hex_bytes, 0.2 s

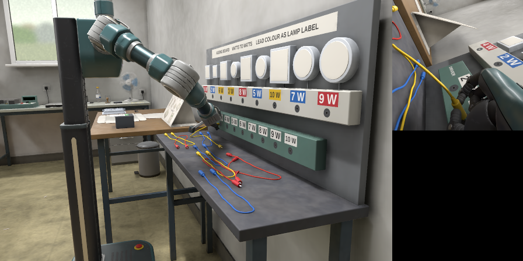R 93 227 1389, 43 64 64, -32 -55 77, 1, tips 19 36 106, 19 58 108, 6 46 63, -10 43 55, -22 42 51. Base. Camera 1085, 0 18 98, 100 3 0

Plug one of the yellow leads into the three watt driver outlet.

7E08018148087F3801FFF800800800800800800800800800800800800800800800800800800
